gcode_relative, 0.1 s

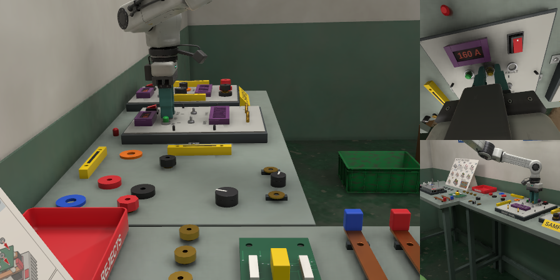R 806 -258 44, -1 0 -100, -7 -100 0, 22. Base. Camera 734 823 310, -3 -95 -30, -100 3 -3

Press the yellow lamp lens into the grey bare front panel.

G91 G1 X0.2 Y0.1 Z2.8 A0.0 B0.0 C0.0 S27.4
